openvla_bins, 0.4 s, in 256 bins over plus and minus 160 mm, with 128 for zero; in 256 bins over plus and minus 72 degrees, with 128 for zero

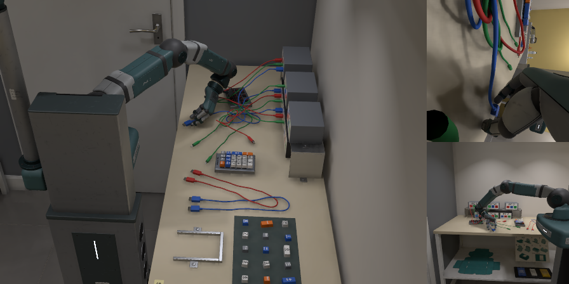R -77 -87 2066, -73 58 36, 8 60 -80, 21, tips 15 22 125, 15 71 125, 7 43 74. Base. Camera 1184, 0 -80 -60

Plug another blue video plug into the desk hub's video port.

117 134 120 128 125 130 55 128 128 128 128 128 128 128 128 128 128 128 128
